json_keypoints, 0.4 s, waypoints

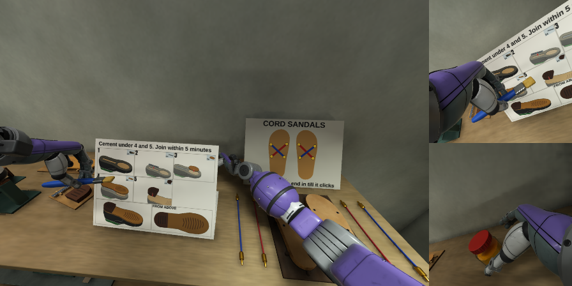R 712 -40 67, 23 87 -43, 97 -26 0, 92, tips 15 -7 125, 24 100 125, 6 101 125, -10 40 66. L 481 290 242, 0 0 -100, -100 8 0, 9, tips 15 -33 124, 24 -57 126, 7 -57 125, -11 -43 56. Base. Camera 185 -11 506, 85 -10 -52, -12 -99 0
{"right": {"points": [684.1, -144.9, 119.0, 657.7, -25.8, 67.1, 766.3, -55.1, 66.7], "thumb": [15.0, -7.0, 124.6], "index": [23.9, 100.4, 125.4], "middle": [5.9, 100.6, 125.3], "ring": [-10.4, 39.9, 66.1]}, "left": {"points": [480.5, 290.2, 362.4, 466.2, 291.4, 242.3, 495.6, 289.2, 242.4], "thumb": [15.2, -32.8, 124.3], "index": [24.4, -57.2, 125.5], "middle": [6.7, -57.4, 125.4], "ring": [-10.6, -43.3, 56.1]}, "base": [0.0, 0.0, 0.000]}

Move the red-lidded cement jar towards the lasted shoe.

{"right": {"points": [683.8, -144.7, 114.2, 657.9, -25.6, 62.2, 766.0, -55.1, 61.7], "thumb": [15.0, -7.3, 124.9], "middle": [5.9, 100.5, 125.3], "ring": [-10.4, 39.9, 66.0]}, "left": {"points": [480.5, 290.1, 362.6, 470.9, 290.8, 242.6, 490.8, 289.3, 242.6], "thumb": [18.0, -51.9, 117.1], "index": [22.0, -47.4, 122.2], "middle": [5.1, -49.2, 121.7]}, "base": [-0.1, 0.2, 0.000]}
